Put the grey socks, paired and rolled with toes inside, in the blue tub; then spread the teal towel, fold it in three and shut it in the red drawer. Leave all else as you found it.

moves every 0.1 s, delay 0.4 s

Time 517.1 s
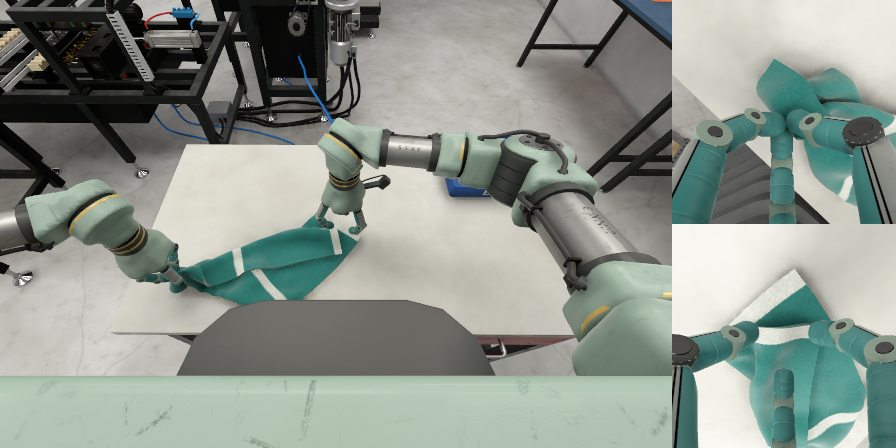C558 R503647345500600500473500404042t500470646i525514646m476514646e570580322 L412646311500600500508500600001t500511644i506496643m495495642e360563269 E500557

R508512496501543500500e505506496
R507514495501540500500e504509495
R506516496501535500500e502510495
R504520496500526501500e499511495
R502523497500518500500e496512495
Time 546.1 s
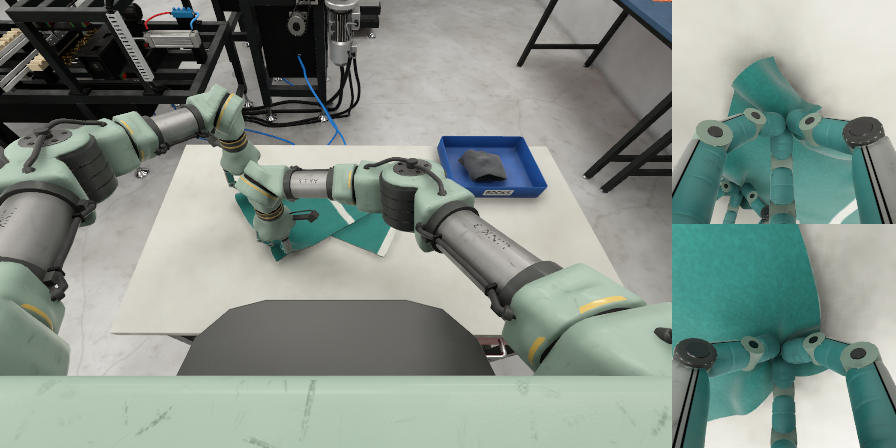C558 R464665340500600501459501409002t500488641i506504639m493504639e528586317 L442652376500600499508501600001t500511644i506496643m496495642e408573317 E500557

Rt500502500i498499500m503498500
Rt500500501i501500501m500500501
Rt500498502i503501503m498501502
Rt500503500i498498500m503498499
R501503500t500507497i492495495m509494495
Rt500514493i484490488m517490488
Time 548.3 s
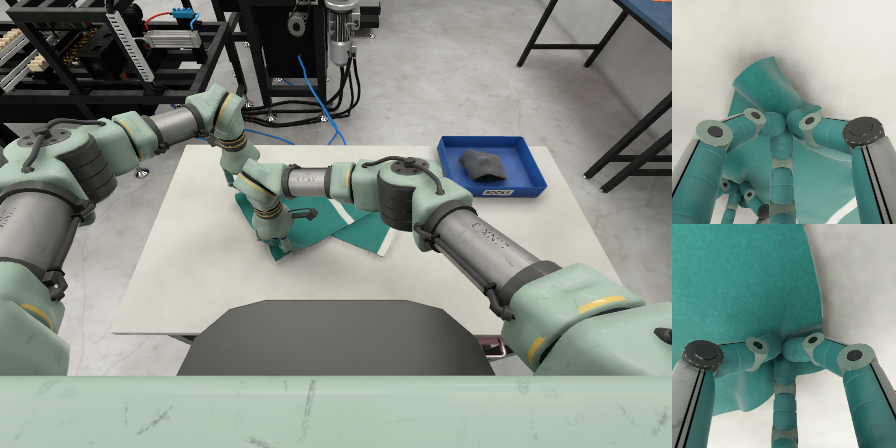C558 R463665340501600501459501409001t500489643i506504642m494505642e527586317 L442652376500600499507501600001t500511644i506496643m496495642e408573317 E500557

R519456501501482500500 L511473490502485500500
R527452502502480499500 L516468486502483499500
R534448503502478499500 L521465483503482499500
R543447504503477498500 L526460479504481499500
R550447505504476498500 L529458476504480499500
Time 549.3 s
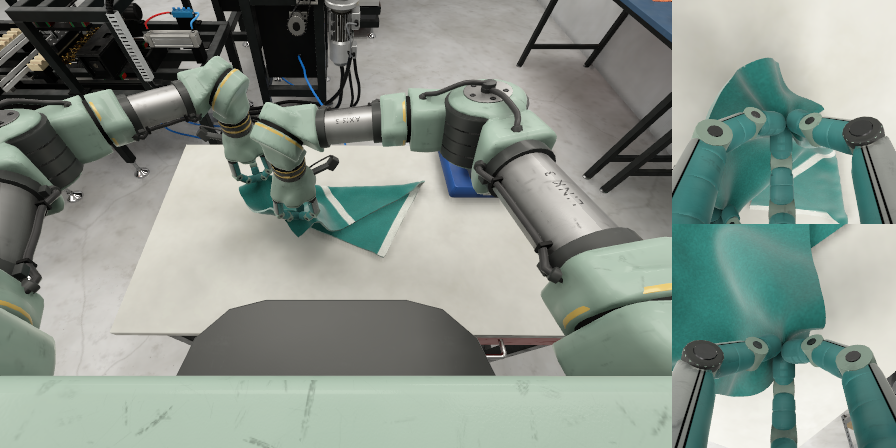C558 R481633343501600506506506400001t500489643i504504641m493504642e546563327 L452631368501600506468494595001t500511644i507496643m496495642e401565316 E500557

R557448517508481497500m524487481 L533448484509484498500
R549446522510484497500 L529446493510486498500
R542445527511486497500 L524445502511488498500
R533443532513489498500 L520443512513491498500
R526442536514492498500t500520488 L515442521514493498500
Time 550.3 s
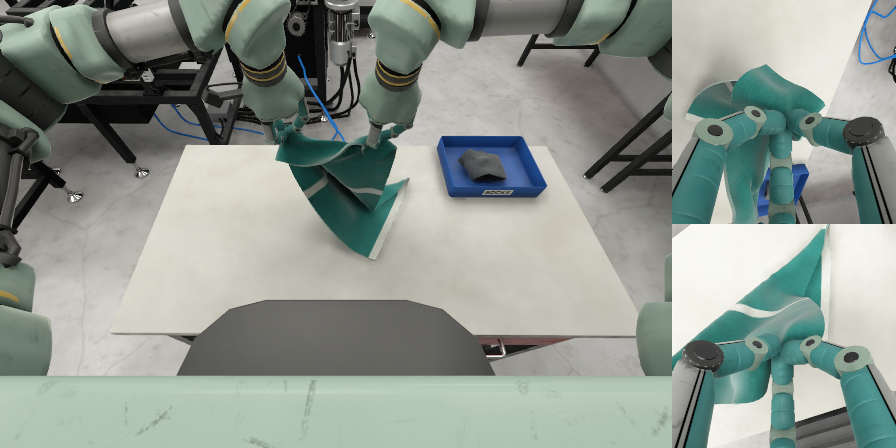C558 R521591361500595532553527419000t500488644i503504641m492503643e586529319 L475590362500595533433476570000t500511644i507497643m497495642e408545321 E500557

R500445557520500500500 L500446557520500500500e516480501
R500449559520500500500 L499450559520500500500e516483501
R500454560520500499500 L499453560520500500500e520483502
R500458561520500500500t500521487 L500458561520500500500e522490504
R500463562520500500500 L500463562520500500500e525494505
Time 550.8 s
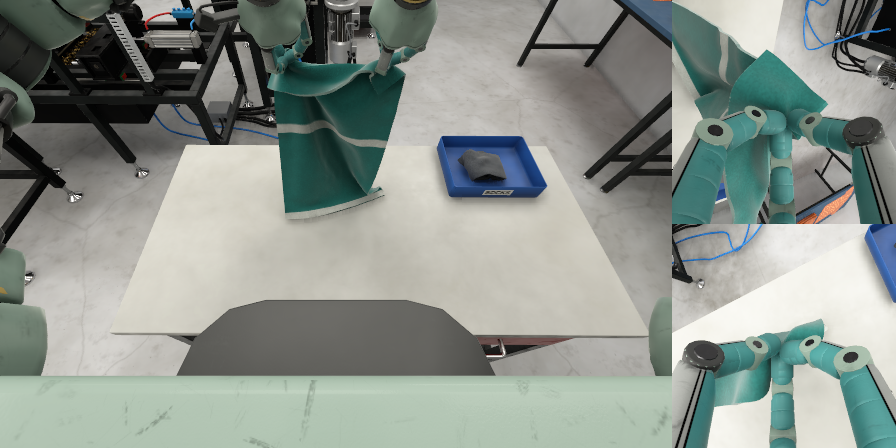C558 R523567383500584554555545430000t500488644i503504641m492503643e585518316 L477566383500584555432460561000t500512644i507497643m497495642e414533321 E500557

R500470562520500500500 L500470563520500500500e528499507
R501477562520500500500 L500476562520500500500t500478486e530504508
R501483560520500500500 L500482561520500500500e531510508
R500489558520500500500 L499489558520500500500e533516510
R500496553519500500500 L500496553519500500500e535518510
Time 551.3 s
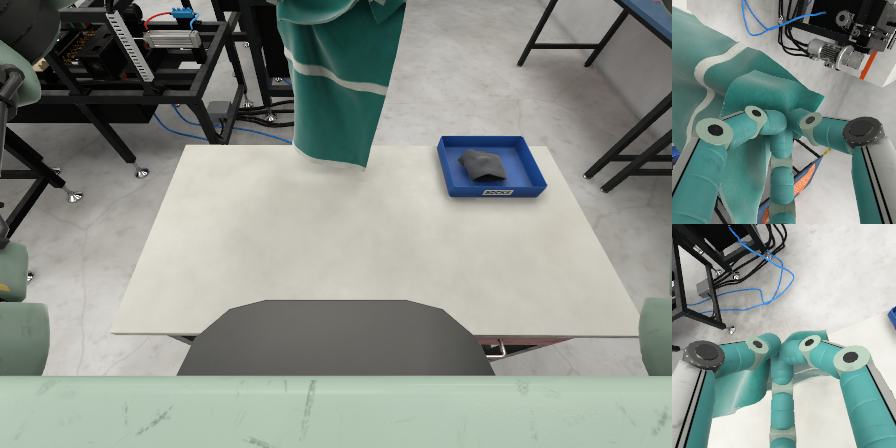C558 R523549408500567575555562444000t500488644i503503641m493503643e577516318 L477549408500566575432445549000t500512645i507498643m497496642e421526322 E500557

R500503548518500500500 L500503548518500500500i476512481e535522509
R500512540516500500500 L500512540516500500500e533523508
R500520533514500500500 L500518533514500500500e531528507
R500525525512500500500 L500525526512501500500e527528506
R500527519510500500500e474531506 L500527520510501500500e525527505
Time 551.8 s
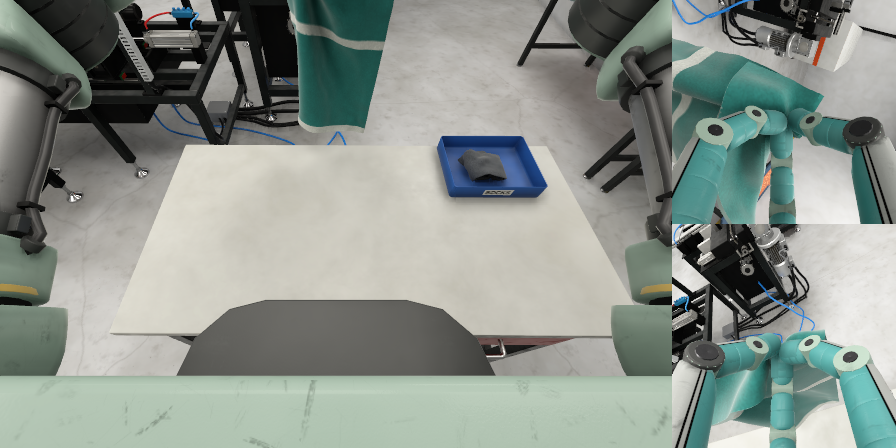C558 R523543433501545589555574462000t500489644i503503641m493503643e566524323 L477543433500545589432435533000t500512645i507498642m497496642e433528324 E500557

R500526513508500500500e478525504 L500527513508500500500e522523503
R499525508506500500500e481520503 L500525507506500500500e519520501
R500522502 L501522502
R500520498 L500520498
R500517496501500500500 L500516496501500499500
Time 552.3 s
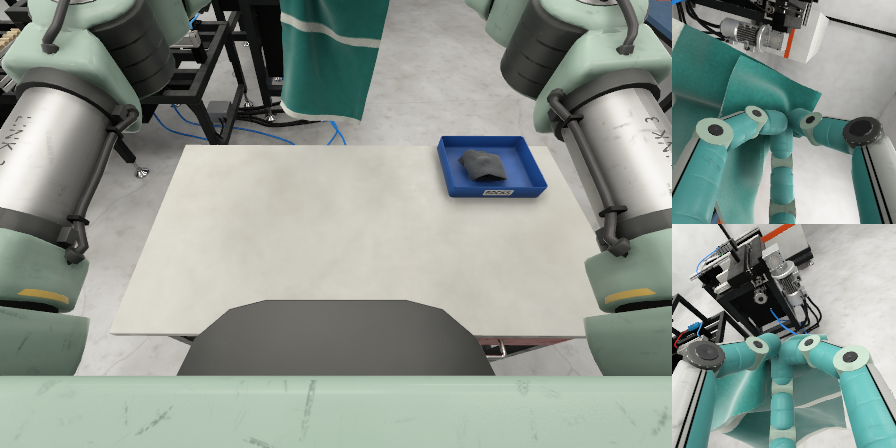C558 R523551446501530595555580475000t500489644i503503641m493503642e556537326 L477551447500529596432430522000t500512645i507498642m497496642e443536327 E500557

R500512496 L499512496
hold
R501502496 L499503496501500500500
hold
hold
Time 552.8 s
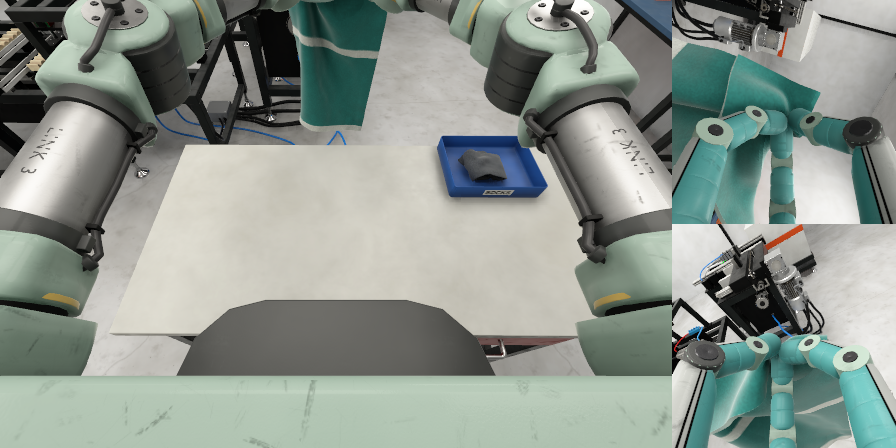C558 R523560449501526597555581478000t500489644i503503641m493503642e553542327 L477559449500525597432429519000t500512645i507498642m497496642e445542327 E500557

hold
hold
hold
R500499495
R500499494 L499499494
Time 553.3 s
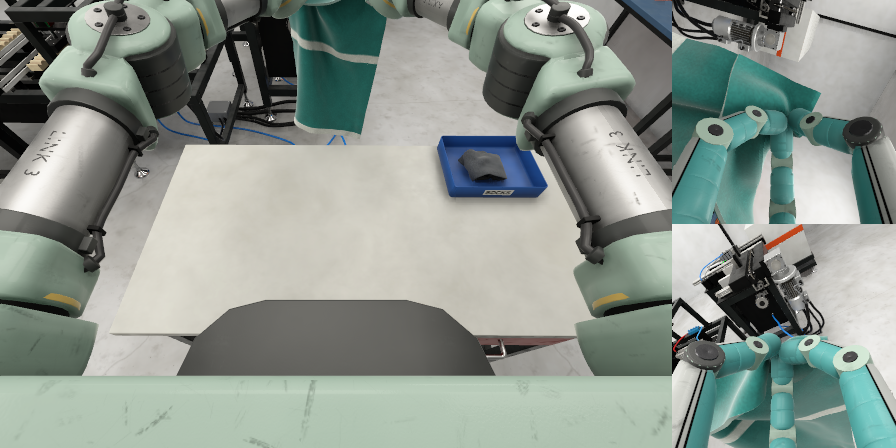C558 R523561449501525597555581478000t500489644i503503641m493503642e554543327 L477561449500525597431430518000t500512645i507498642m497496642e445543327 E500557

R500499493 L499499493
hold
hold
hold
hold
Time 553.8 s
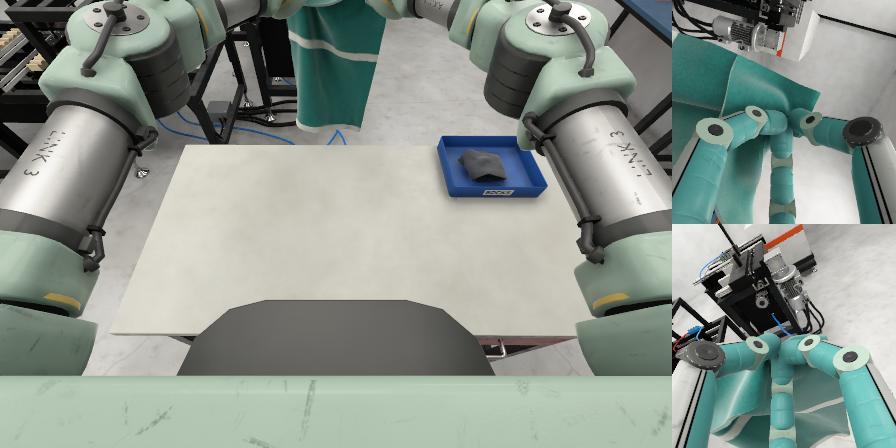C558 R523562449501526597555581478000t500489644i503503641m493503642e554543327 L477561449500525597431429518000t500512645i507498642m497496642e445543327 E500557

hold
hold
hold
hold
hold
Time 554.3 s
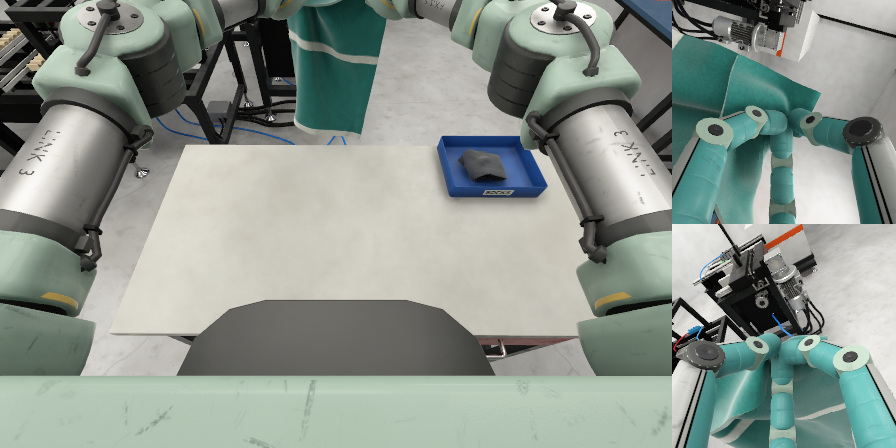C558 R523562448501525597555581478000t500489644i503503641m493503642e555543327 L477561448500524597431429518000t500512645i507498642m497496642e443543327 E500557

hold
hold
hold
hold
hold
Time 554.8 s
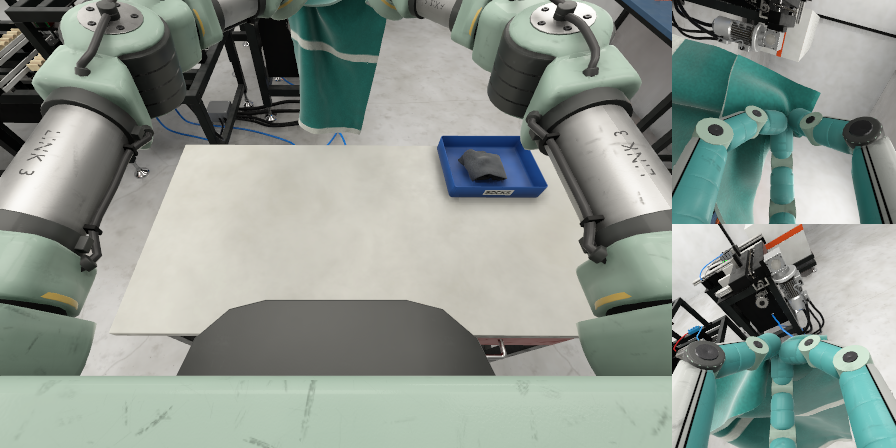C558 R523562448501525597555581478000t500489644i503503641m493503642e555543327 L477561448500525597431429518000t500512645i507498642m497496642e443543327 E500557

hold
hold
hold
hold
hold
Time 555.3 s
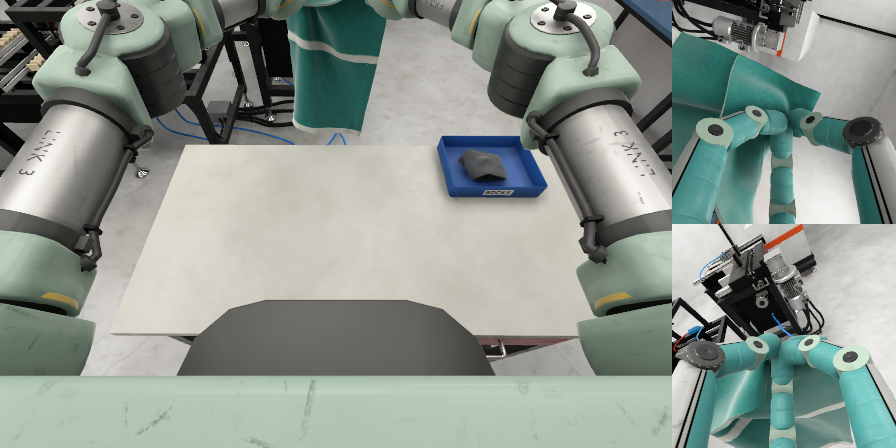C558 R523562448501525597555581478000t500489644i503503641m493503642e555543327 L477561448500525597431429518000t500512645i507498642m497496642e443543327 E500557

hold
L499498496
hold
hold
hold
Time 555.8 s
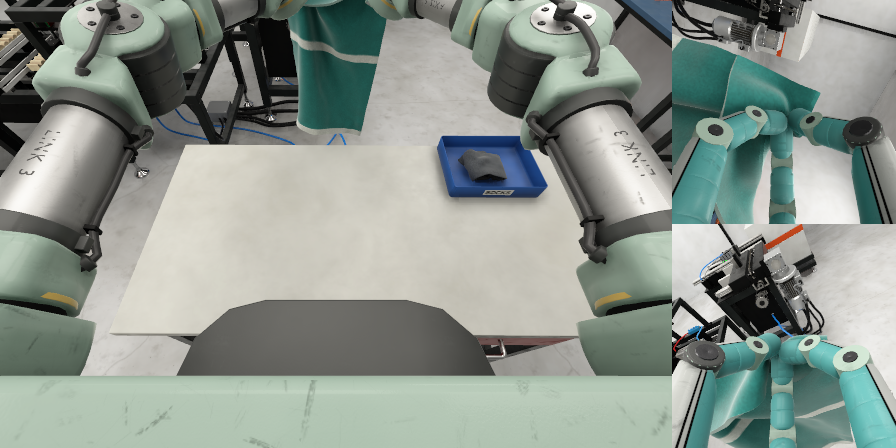C558 R523562448501525597555581478000t500489644i503503641m493503642e555543327 L477561448500525597431429518000t500512645i507498642m497496642e443543327 E500557

hold
hold
hold
hold
hold
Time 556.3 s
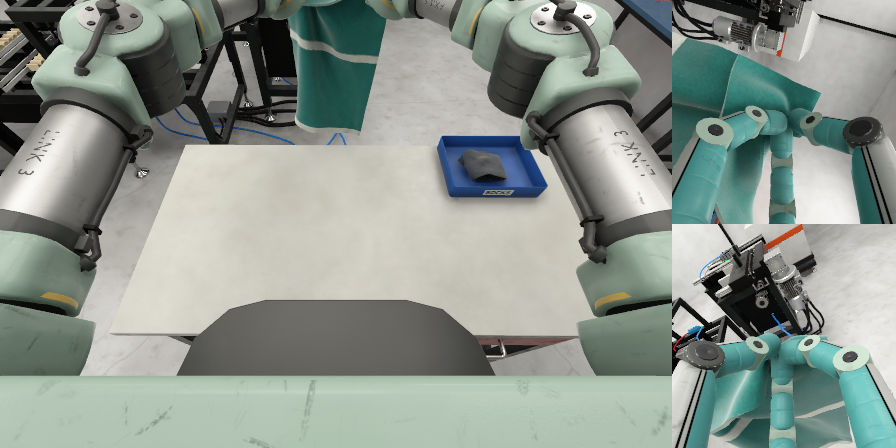C558 R523562448501525597555581478000t500489644i503503641m493503642e555543327 L477561448500525597431429518000t500512645i507498642m497496642e443543327 E500557

hold
hold
hold
hold
hold
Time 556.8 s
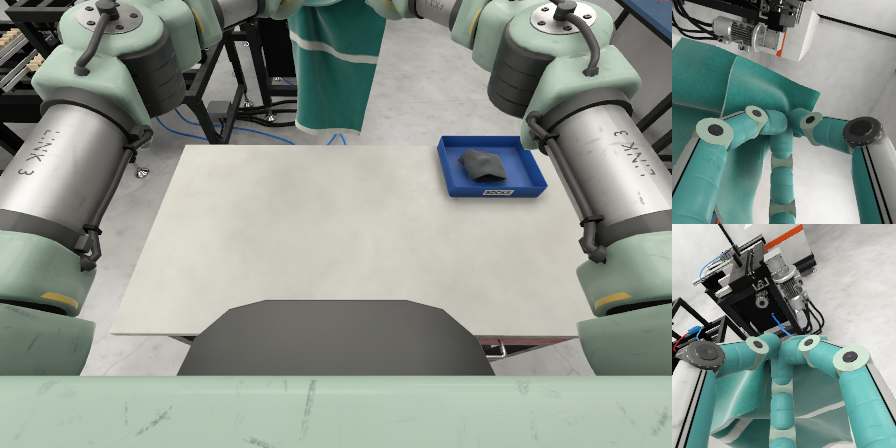C558 R523562448501525597555581478000t500489644i503503641m493503642e555543327 L476561448500524597431429518000t500512645i507498642m497496642e443543327 E500557

hold
hold
hold
hold
hold
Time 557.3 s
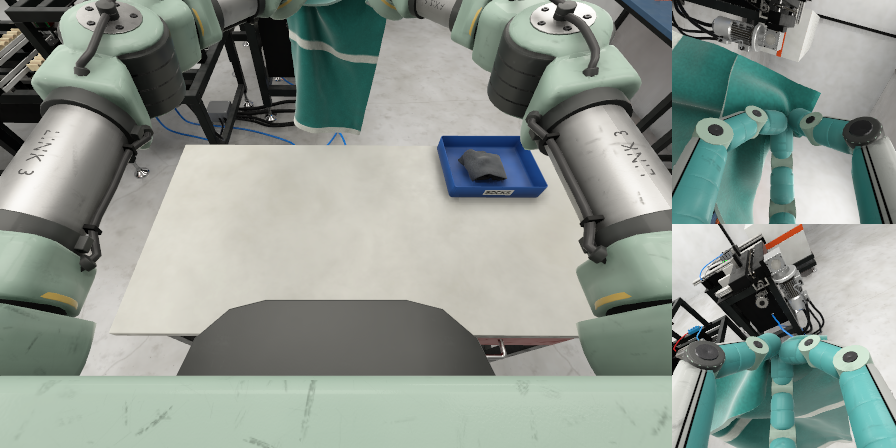C558 R523562448501525597555581478000t500489644i503503641m493503642e555543327 L476561448500525597431429518000t500512645i507498642m497496642e443543327 E500557

hold
hold
hold
hold
hold
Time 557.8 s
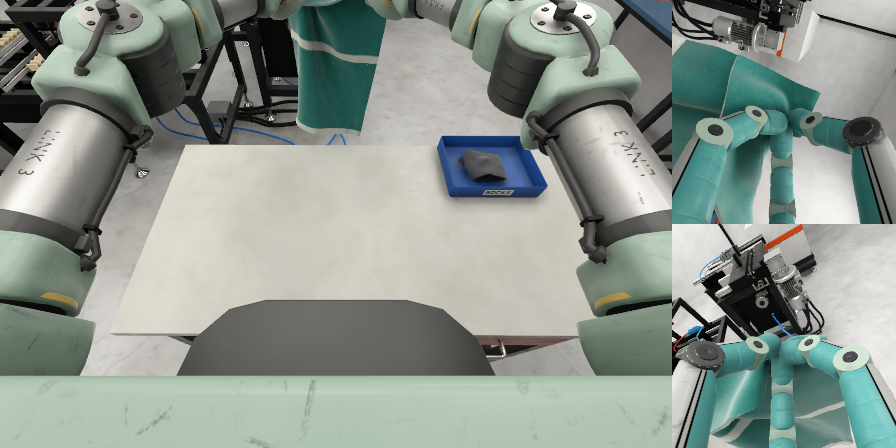C558 R523562448501525597555581478000t500489644i503503641m493503642e555543327 L476561448500525597431429518000t500512645i507498642m497496642e443543327 E500557

hold
hold
hold
hold
hold
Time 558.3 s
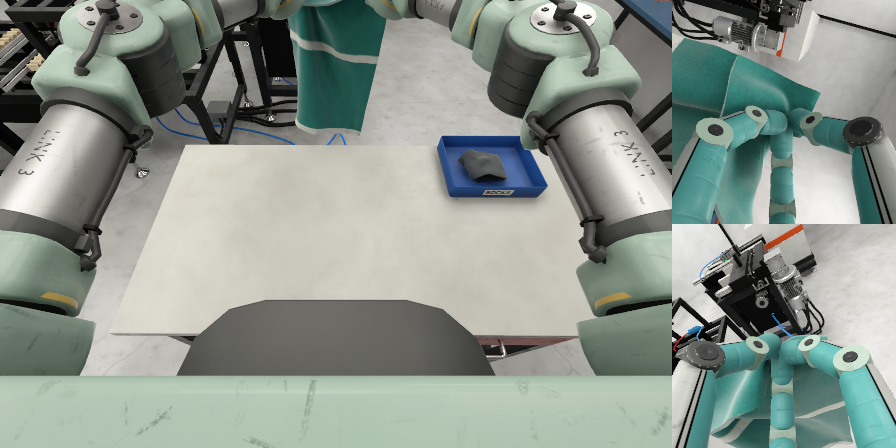C558 R523562448501525597555581478000t500489644i503503641m493503642e555543327 L476561448500525597431429518000t500512645i507498642m497496642e443543327 E500557

R500500496 L500501496499500500500
R500502496 L500504496
R500505495498500500500 L500509496498500500500
R500508495497500500500 L499514496497500500500e510506500
R501512495496500500500 L499519496496500500500
R501516495496500500500 L499523495495500501500
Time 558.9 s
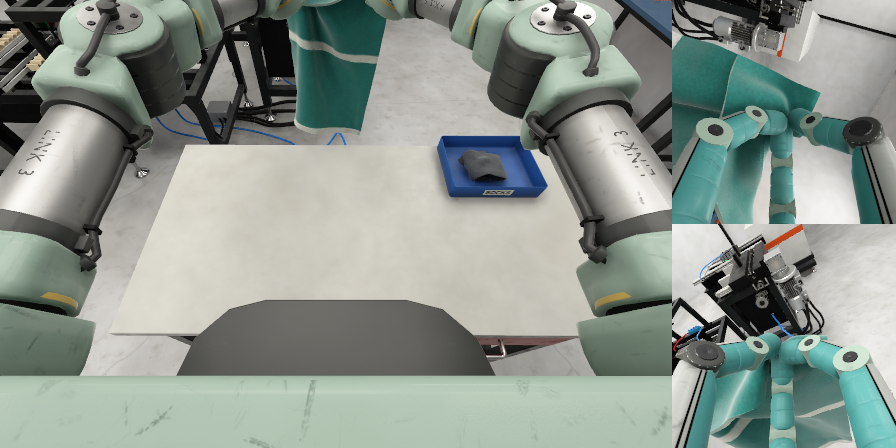C558 R523562448501525597555581478000t500489644i503503641m493503642e555543327 L476561448500525597431430518000t500512645i507498642m497496642e443543327 E500557

R501517495495499500500 L499526495495500501500
R501517495495499500500 L498527495494500501500
R501515496495500500500 L499525495495500500500
R501514495496500500500 L499521495496500500500
R500510495 L500516495497501500500
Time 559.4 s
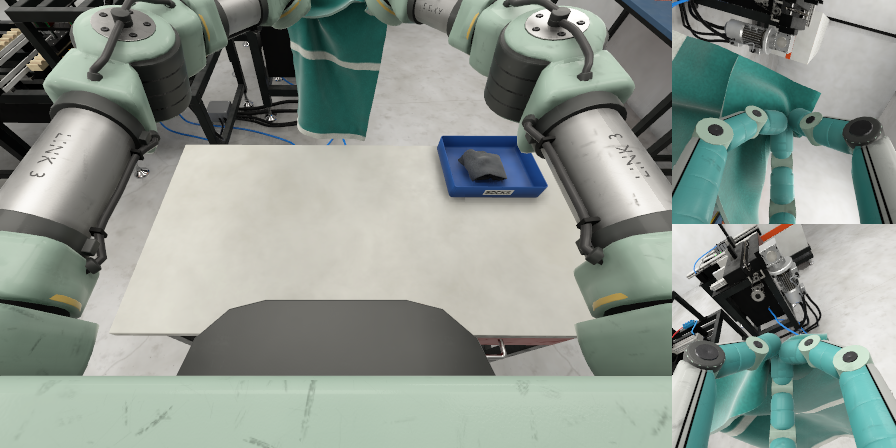C558 R523567448501530595555580475000t500489644i503503641m493503642e554544327 L476568448500530595432430522000t500512645i507498642m497496642e445544328 E500557

R501506495498500500500 L499510495
L499506495498500500500
R500500495
L499499494
hold
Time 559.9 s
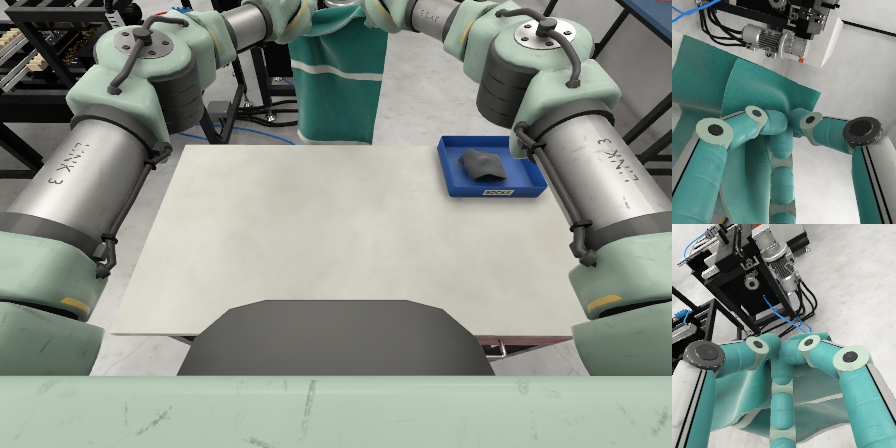C558 R523573448500535594555578471000t500489644i503503641m493503643e553547327 L476578448500536593432431526000t500512645i507498642m497496642e447549328 E500557

hold
L499498495
hold
hold
hold
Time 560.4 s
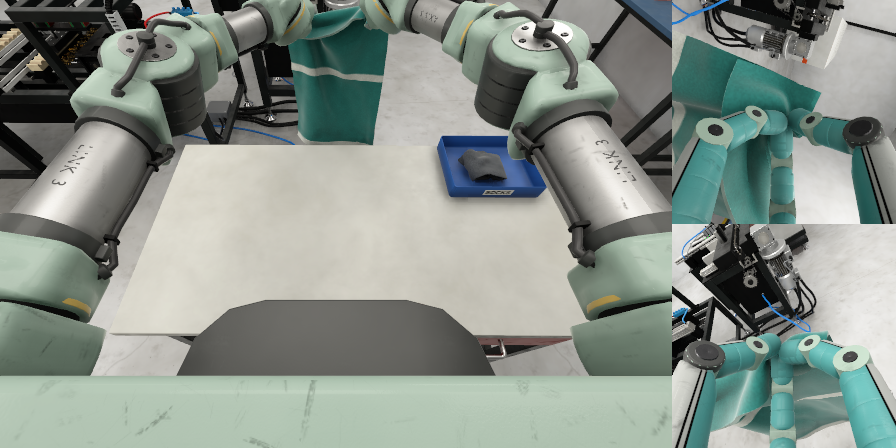C558 R523574448500536593555578470000t500489644i503503641m493503643e553547327 L476579448500537593432432527000t500512645i507498642m497496642e447550328 E500557

hold
hold
hold
hold
hold
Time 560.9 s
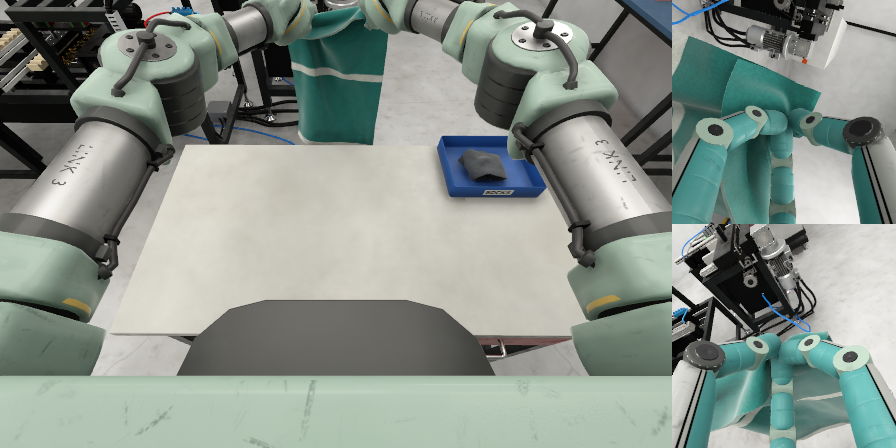C558 R523574448500536593555578470000t500489644i503503641m493503643e553547327 L476579448500537593432432527000t500512645i507498642m497496642e447550328 E500557

hold
hold
hold
hold
hold
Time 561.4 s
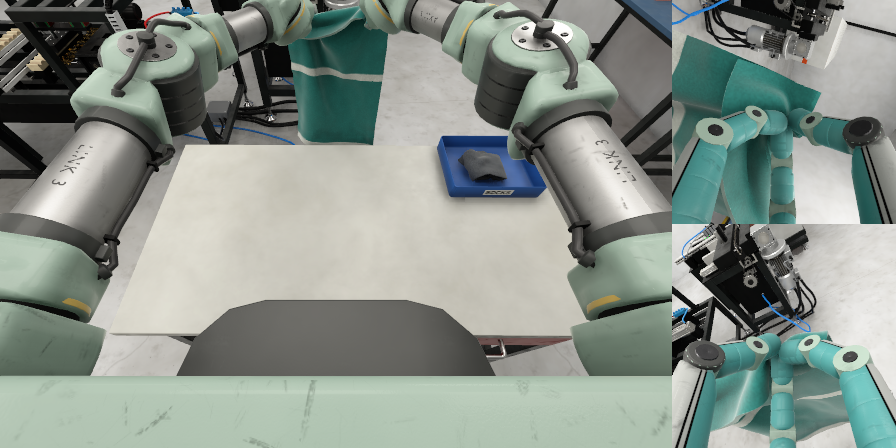C558 R523574448500536593555578470000t500489644i503503641m493503643e553547327 L476579448500537593432432527000t500512645i507498642m497496642e447550328 E500557

hold
hold
hold
R501499492499500500500 L499498491
R501499487498500500500e506494500 L499498487499500500500
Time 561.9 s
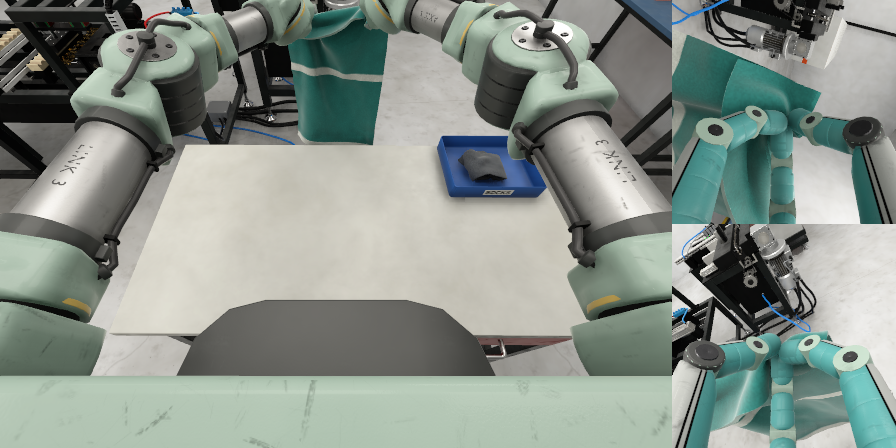C558 R523574448500536593555578470000t500489644i503503641m493503643e553547327 L476579448500537593432432527000t500512645i507498642m497496642e447550328 E500557

R501498479496500500500 L499498479497500500500
R500498471494500500500 L500499472494501500500
R501499462492500500500 L500499462492501500500
R501501454489500500500 L500500455489501500500
R501503447486500500500 L499503448486500500500
R500506442483500500500m525487481 L499506444484500500500
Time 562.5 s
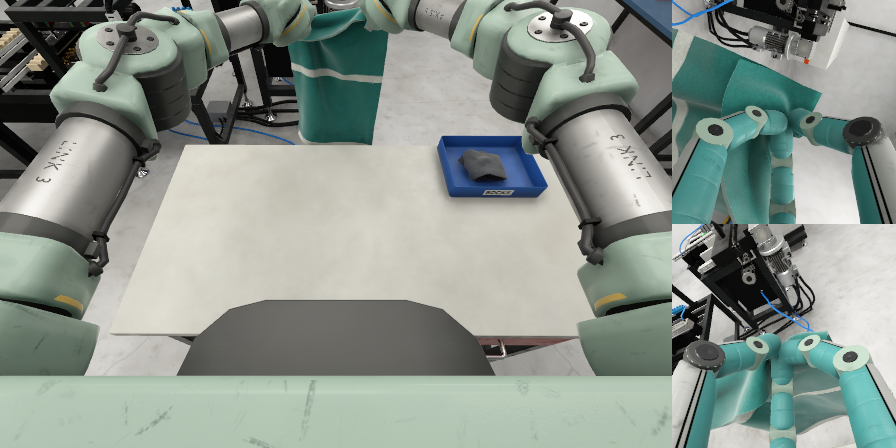C558 R523574444500538592555577468000t500489644i503503641m493503643e556545327 L476579445500539592432432528000t500512645i507498642m497496642e443548327 E500557

R500511438481500500500 L500510441482500500500e476476492
R500516436480500500500 L500515440480500500500
R500522434479500500500i480488483m525487480 L500520438479500500500
R500526434478500500500 L500525437478500500500
R500532433478500499500 L500530436478500500500
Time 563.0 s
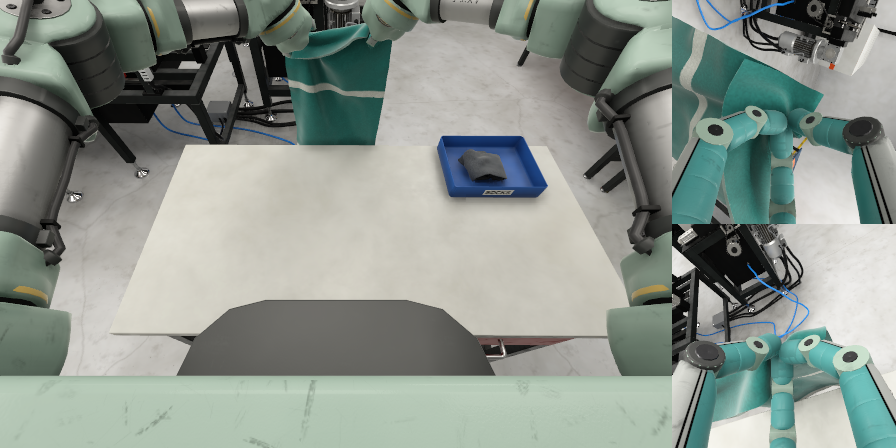C558 R523576426500553585555571456000t500489644i503503641m493503643e570535325 L476581427501553585432438539000t500512645i507498643m497496642e428539326 E500557

R500535433478500500500 L499534436478500500500
R500539432478500500500 L500537435478500500500e490501497
R500541432478500500500e509505498 L500539435478500501500
R500542432478500500500 L500540435479500501500
R500542433479500500500 L500540436479500500500
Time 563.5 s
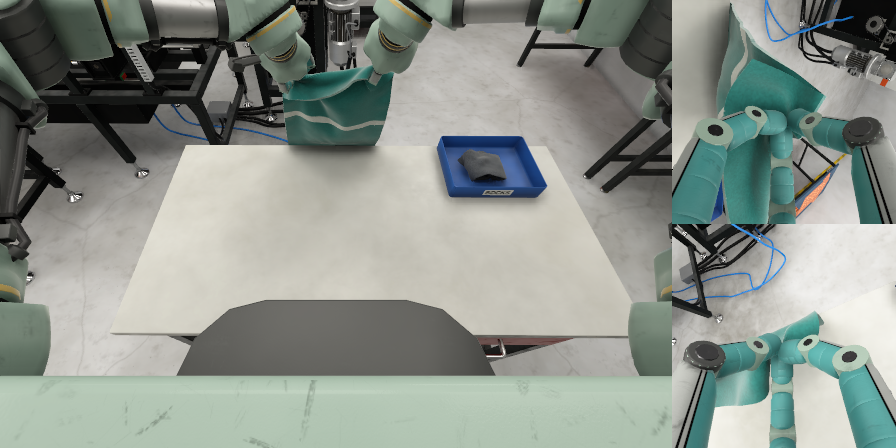C558 R523586400500574567555556438000t500489644i503502641m493502643e579528321 L476591402501574567432451555000t500511645i507498643m497496642e419532323 E500557

R500543434481500500500 L499542437480500500500
R500545435482500500500 L500542438482500500500
R499546436483500500500 L500544438483500500500
R500548437484500500500 L500545439484500500500
R500548438485500500500 L500546439485500500500
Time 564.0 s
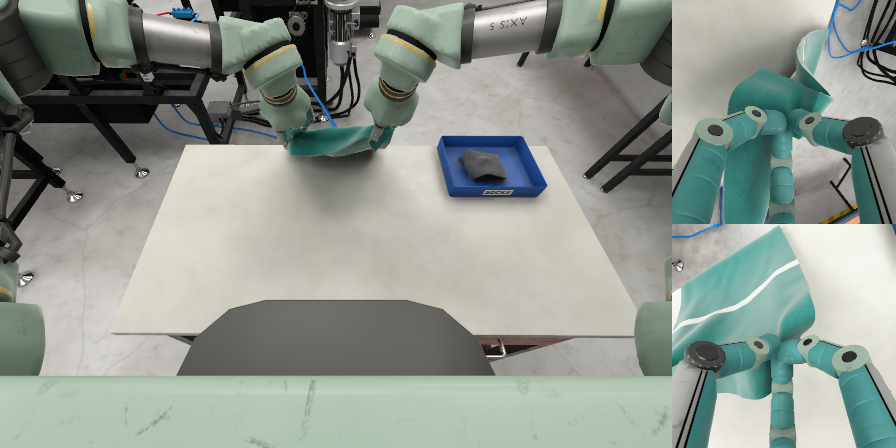C558 R523603373500590543555536424000t500489644i503502641m493502643e584529320 L476608376500590543432469566000t500511644i507497643m497496642e415533321 E500557

R500549438486500500500 L500547440486500500500e499531502
R500549438486500500500 L500547440486500500500e500532502
R500549439486500500500 L500546441487500500500e501532501
R500548442488500500500 L500544443488500500500
R499546445489500500500 L500543447490500500500
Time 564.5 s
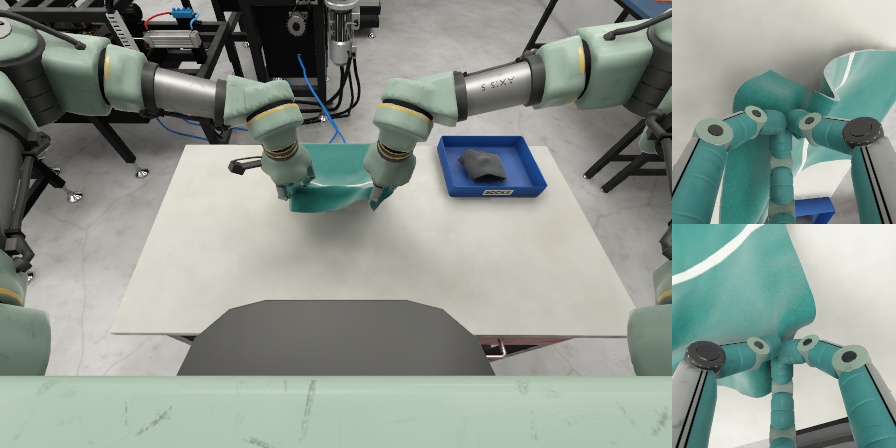C558 R523623347500598522555518418000t500490644i503502641m493502643e587539320 L476626351500598522432484572000t500511644i507498643m497495642e412542322 E500557

R500544448492500500500 L500541451491500500500
R500541453494500500500 L500537455493500500500
R500538458496500500500 L500533459
R500534463 L500530464
R500529468e493525498 L500525470
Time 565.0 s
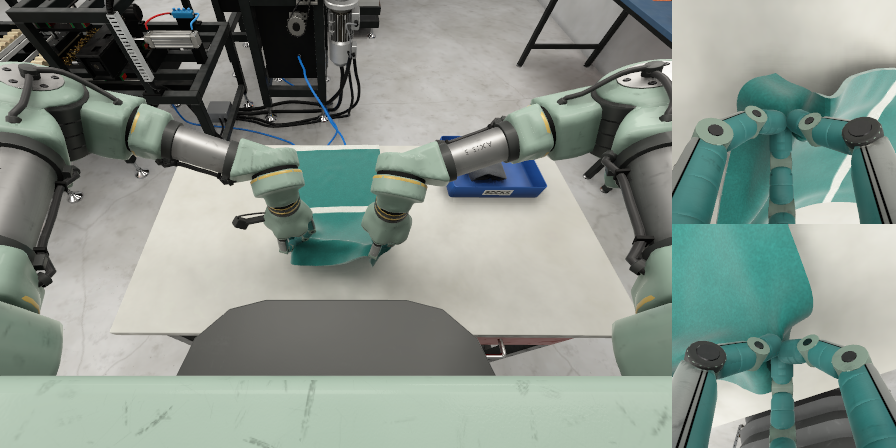C558 R523643324500600505555504416000t500490644i503502641m493502643e587554321 L476646329500600505432496573000t500511644i507498643m497495642e412555322 E500557

R500524474e494521498 L500521475
R500518481 L499515481
R500512486 L499511487
R500507492 L500505492
hold
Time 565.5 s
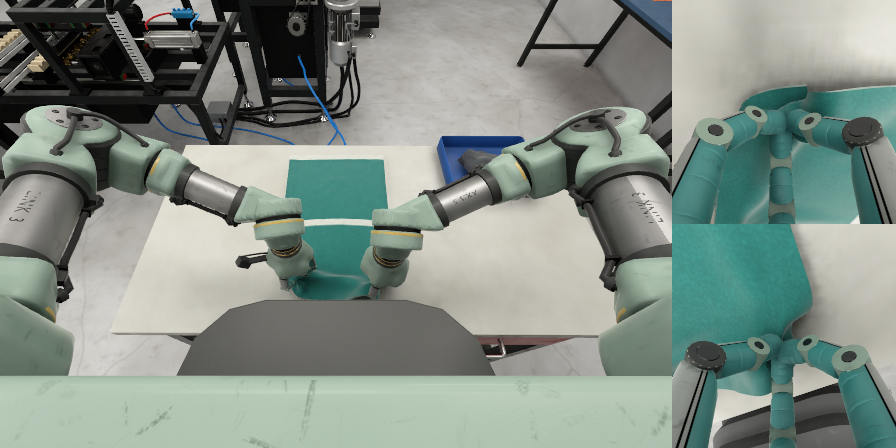C558 R523657310500600500555500416000t500490644i503502641m493502643e585568320 L476658315500600500432500573000t500511644i507498643m497495642e413568321 E500557

hold
R500499498
hold
hold
R501499499t500517490i484490487m522489484 L499500499t500482489i479510484m517513485
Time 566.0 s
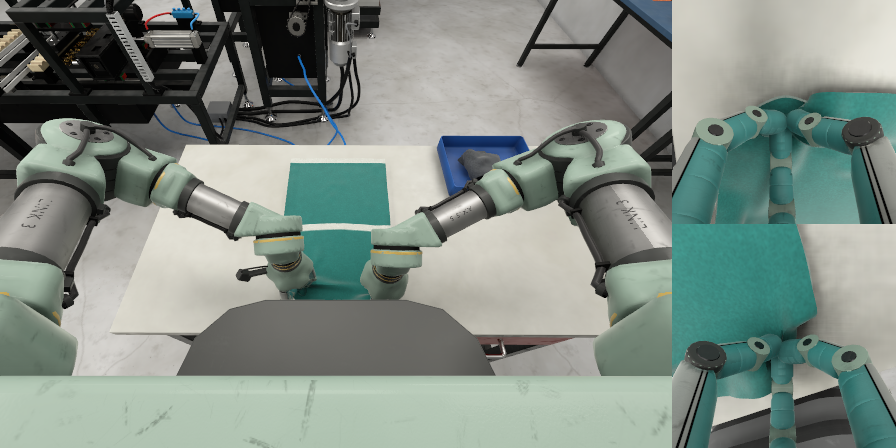C558 R523662305500600500555500416000t500490644i503502641m493502643e584573320 L475662310500600500432500573000t500511644i507498643m497495642e413572320 E500557

R502499499t500502497i499499498m507498495 Lt500497496i494502495m502504496
R504500499t500485502i517510505m488509502 L497500498t500514501i512491502m483493503
R506500499t500480503i524514506m481513504 L496500498t500520502i520487504m476489505
R508500499t500479503i522513505m479513504 L494500497t500521504i521486505m474488506
R509500499t500490501m487507502 L494501497t500515502i512492503m486493503
R510500499t500497500i505503501m493504501 L494501497t500509501m495498501
R509499499t500501500 L494500497
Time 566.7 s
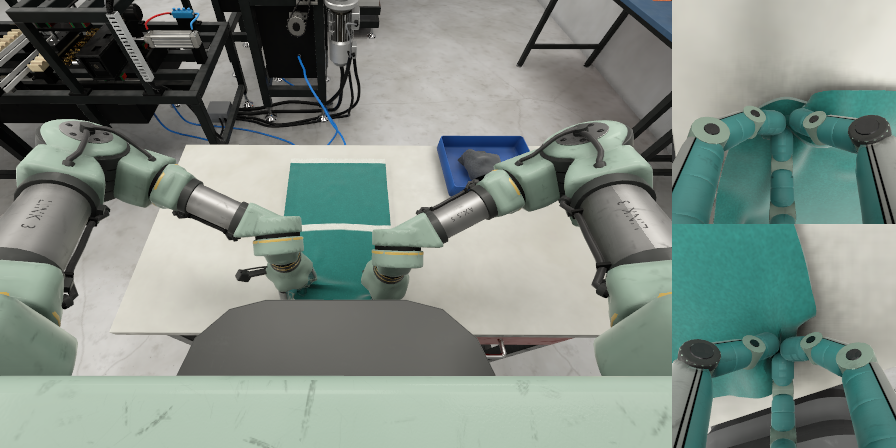C558 R523662304500600500555500416011t500483644i510505643m489506643e584573320 L475662310500600500432500573011t500517644i511495643m491493642e413572320 E500557

R509494498 L494495496t500502500i498501499m502501499e495493500
R508487497 L494488494500502500500t500493499i491505497m509505497
R506480496500504500500m500502500 L495481492500506500500t500486496i484510493m516509493
R503475496500509500500m501500500 L496476490500512500500t500480494i479513490m521512490
R502476496500515500500m502499500 L498476490499520500500t500502501i508496502m493496502
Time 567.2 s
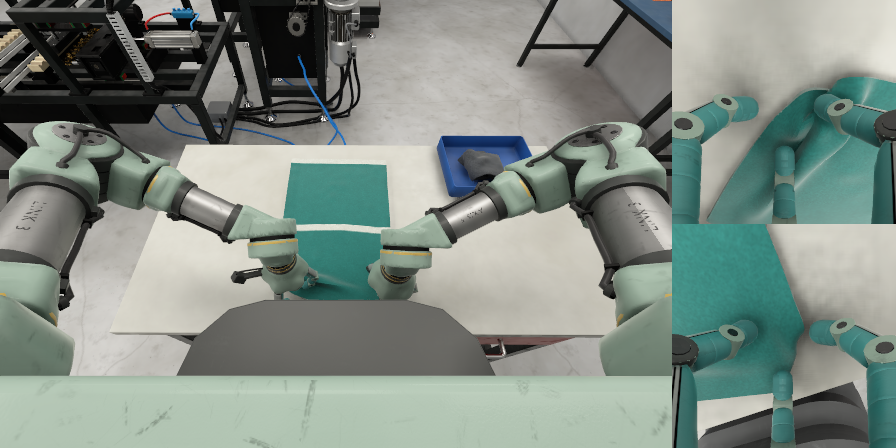C558 R527663304500600500555500416047t500468647i527516647m471515647e588573319 L473663309500600500432500573049t500535646i527484647m472485647e411573319 E500557

R501480495500521500500 L499480490499527500500m487492506
R500484495500525500500 L500484490500532500500t500511504
R500487496500527500500 L500486490500535500500e511476507
R500488496500527500500 L500487491500535500500i502498501e511476507
R500489496500526500500 L500488491500533500500e511475507
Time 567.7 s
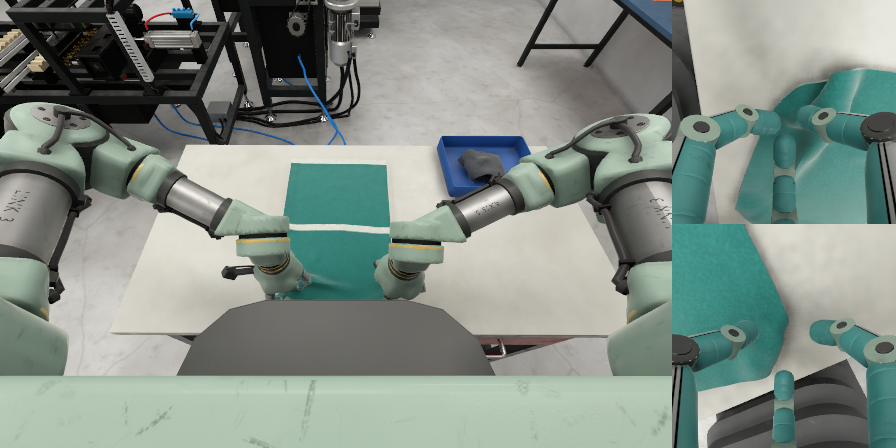C558 R529656303500600500548500412047t500469647i527516647m472516647e591569318 L471656306500600500441500580014t500520643i511494640m488494640e410566320 E500557

R500491496500521500500 L500491493500527500500
R500493497500515500500 L500493494500520500500
R500495498500509500500 L500495496500512500500
hold
hold
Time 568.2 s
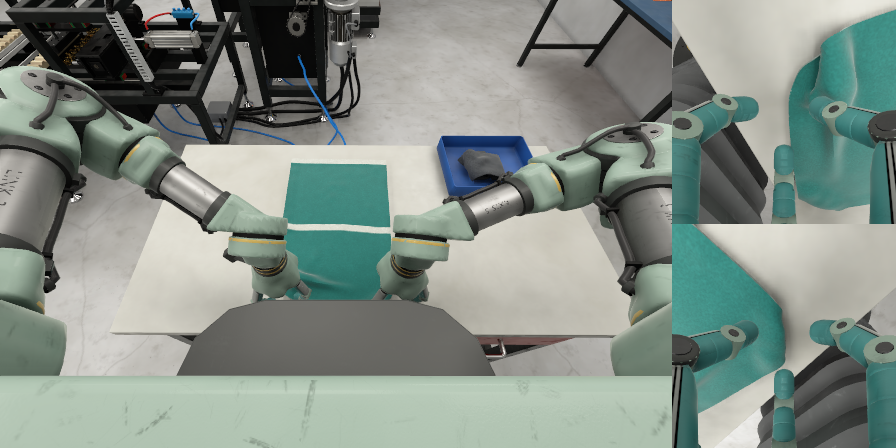C558 R529650302500600500514500401046t500469647i527516647m473516647e594570316 L471651303500600500483500598045t500531647i527484646m474485647e413557323 E500557

hold
hold
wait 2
R499499501 L500499501
R499499502 L500499502
hold
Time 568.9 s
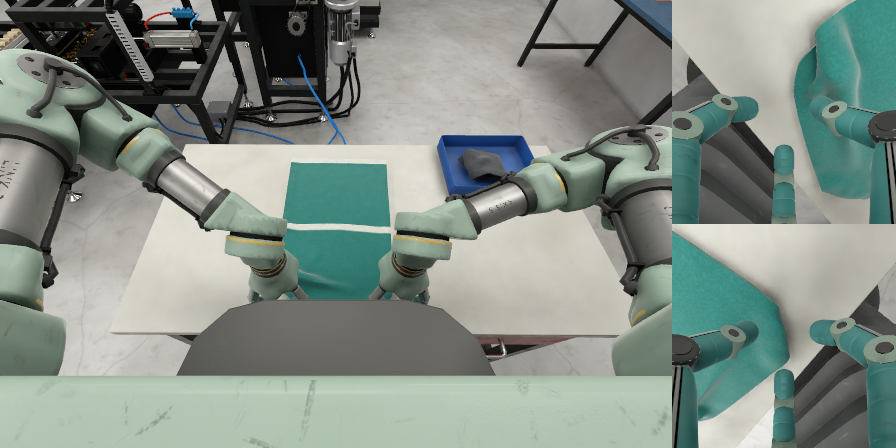C558 R529648302500600500500500400046t500469647i527516647m473516647e595571315 L471649302500600500501500600045t500531647i527484647m474485647e415553324 E500557

hold
hold
L500499499
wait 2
R499500501e498497501 L500500499501502498500
R498502503 L500501500501505495500
R497504507 L500502501503510490500
R495507510 L500503503504515485500e459515482
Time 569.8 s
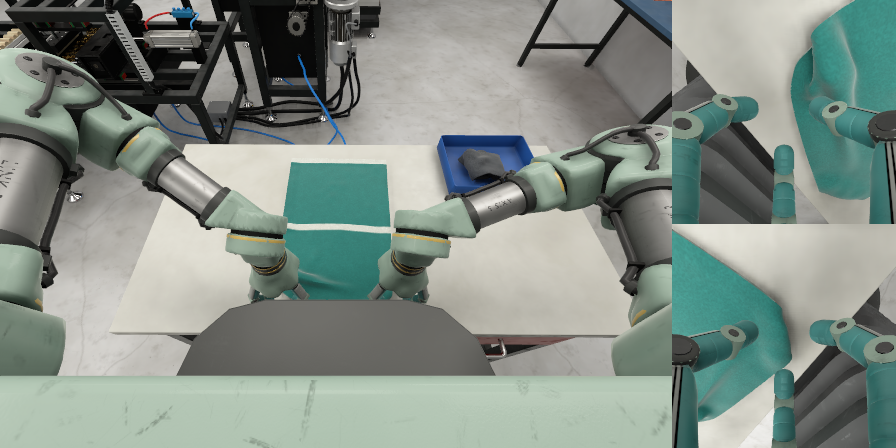C558 R529648302500600500500500400046t500469647i527516647m473516647e595571315 L471649303500600500501500600045t500531647i527484647m474485647e415553324 E500557

R494509513 L501504504505519481500e447525473
R492510516 L500505505506521479500e439530465
R492510517 L500505506507522478500e443528462
R492510517 L500506507507522477500e449524461
R494512515 L501508507506520479500e461521466
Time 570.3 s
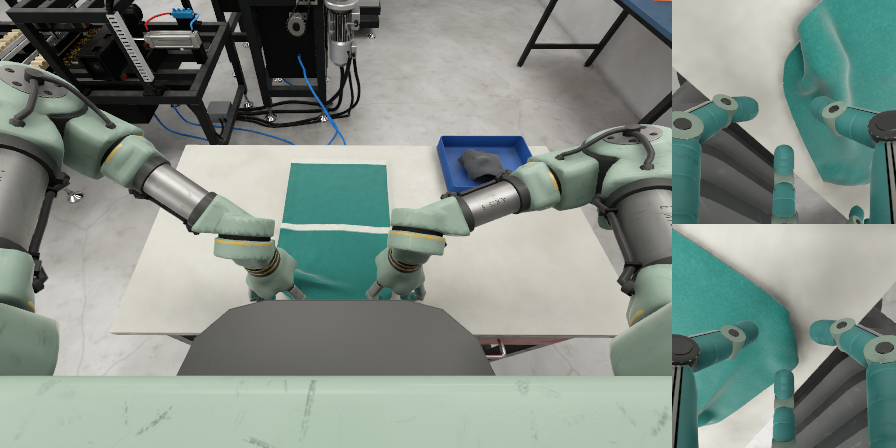C558 R528651305500600500500500400046t500469647i527516647m473516647e594571316 L472650304512599502512497599045t500531647i527484647m474485647e409555322 E500557

R495514513 L502511506505517482500e472517474
R497517508 L503515505504512487500e489515486
R499520505 L505519504503507492500
R500518502 L505518503
R501514500 L504515502
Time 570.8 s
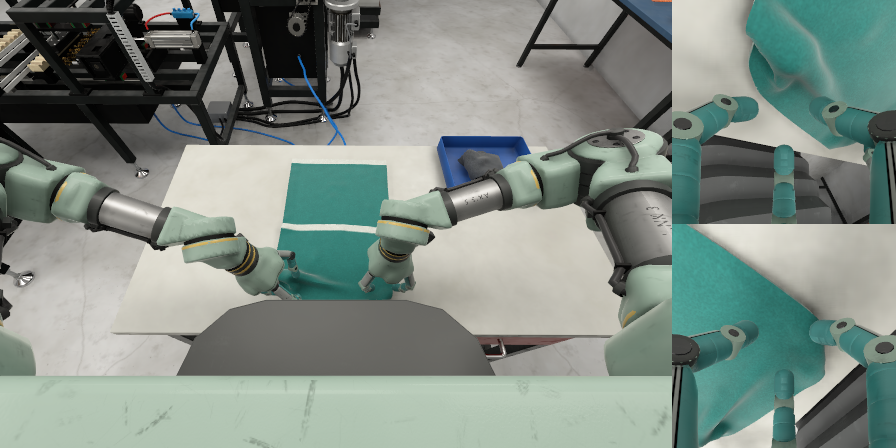C558 R525656312500600500500500400046t500469647i527516647m473516647e592573317 L473653306541591501538482591045t500531647i527484647m474485647e389566308 E500557

R501508499
hold
L501501499
Li501500500
R500499499500501500500
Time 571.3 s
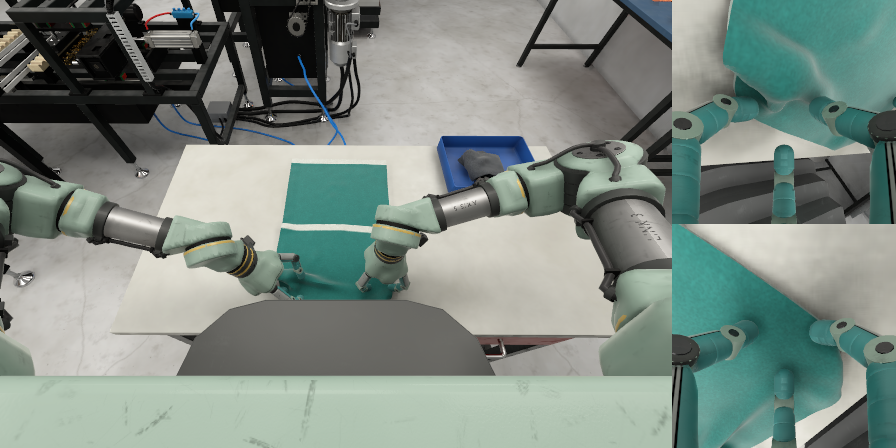C558 R524663314500600500500500400046t500469647i527516647m473516647e590577316 L475660308549587500543475587045t500531647i527484647m474485647e386572304 E500557

hold
Ri500500499
Rm500500499 Li502500501
R500500499
R501502499 L501500499i503499501
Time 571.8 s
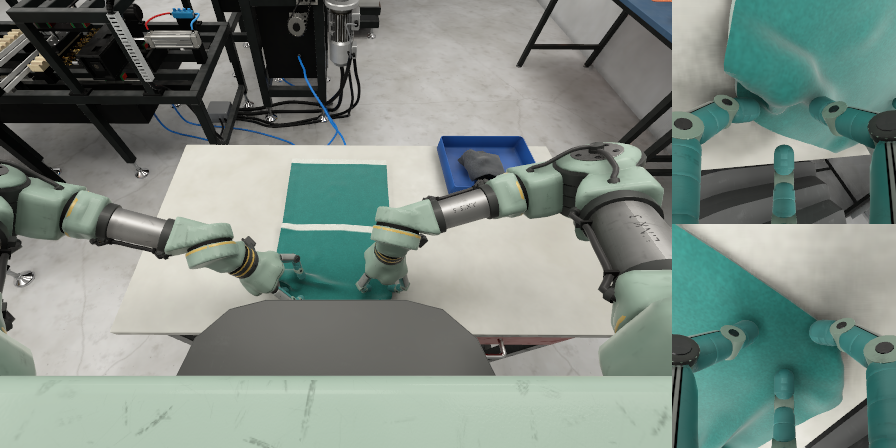C558 R524663314500600500500500400046t500469647i527516647m473516647e590578316 L475661309549587500543475587045t500531647i526485646m474485647e386573304 E500557

R501503499 L501501499i503499501
R501504499i500500501m500500501
R501504499t500503499i497498499m503498499 L501501498
Rt500514495i484491494m516491494 L501501496i504499502
R501502499t500523490i473484486m527484486 L500501494
Rt500525489i471483483m529483483 L499501491i504498502
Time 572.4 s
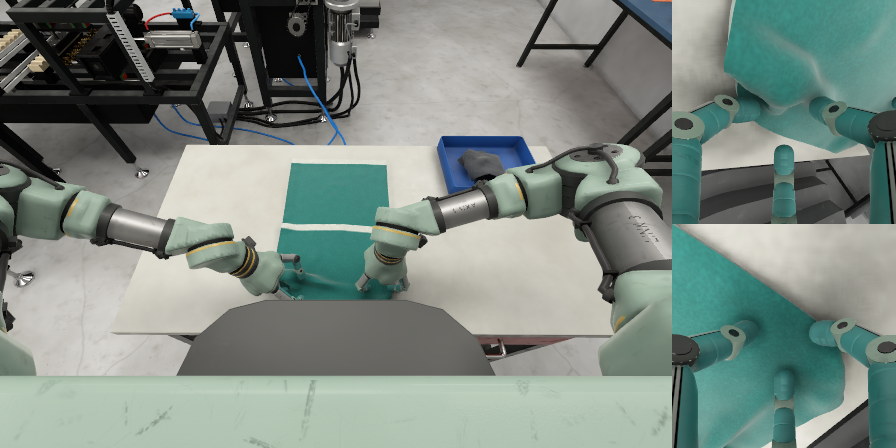C558 R524664314500600500499500400046t500469647i527516646m473516646e590579316 L475661309549587500543475587045t500531647i526485646m474485647e386573304 E500557

R500500498t500518492i480488488m520488488 L498501488
R500500498t500513495i484492491m516491491 L498502486i505495502
R500501498t500513494i483491490m517491490 L497502484i505494502
R500502498t500515493i482490489m518490488 L497502485i506493502
R501503499t500517492i481489488m520489487 L497502485
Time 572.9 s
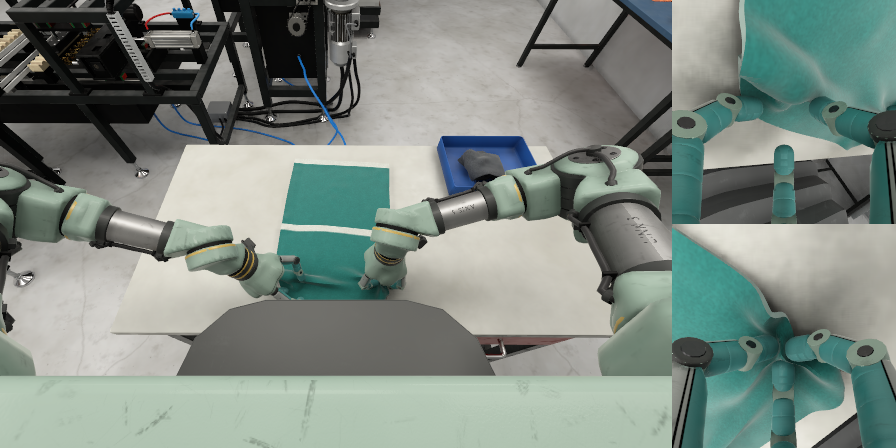C558 R524665314500600500499500400006t500487640i509505638m491505639e589579316 L475661307549587501543475587044t500531647i526488646m474485647e386573303 E500557

Rt500518491i480489487 L498503485i507492502
R501502499i479489486m521489486 L498503485
Rt500518490m522488485 L499503485i508491502
R501502498 L499502486i509490503
L500502487i509489503
